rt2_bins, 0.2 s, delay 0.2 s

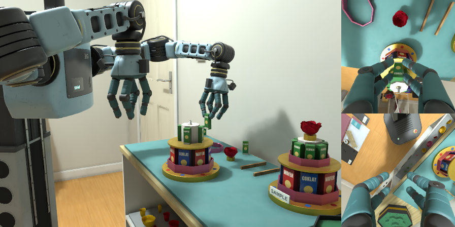R 326 -203 277, 0 0 -100, 36 93 0, 35, tips 19 -26 131, 19 25 131, -19 26 131, -19 -26 131. L 532 157 202, -16 -13 -98, 65 -76 0, 15, tips 18 16 131, 19 -16 131, -19 -17 132, -19 17 131. Base. Camera 503 -898 398, -11 98 -18, 99 11 -2

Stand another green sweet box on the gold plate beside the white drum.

0 128 128 128 128 128 128 175 128 128 128 128 128 128 128 128 128 128 128 128 128 126 125 128 128 126 219 128 128 128 128 128 128 128 129 128 128 127 128 128 128 128
